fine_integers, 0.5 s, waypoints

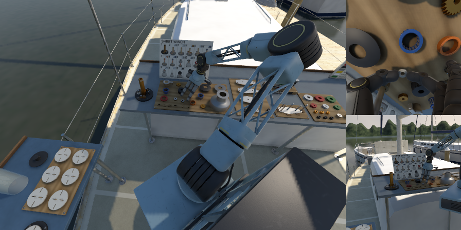R 590 -428 28, 17 7 -98, -27 96 2, 16, tips 0 -22 158, 30 109 169, 0 17 160, -30 106 171. Base. Camera 2 160 770, 50 -34 -79, -56 -83 0
58976,-42783,2775,-3976,29401,658,1569,0,-2214,15771,3034,10881,16901,0,1685,15961,-3034,10634,17129,0,0,0

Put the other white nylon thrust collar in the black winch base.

62008,-37557,11426,-4236,29337,614,84,0,-2014,15670,3034,10888,16849,0,1486,15876,-3034,11503,16486,15,0,1
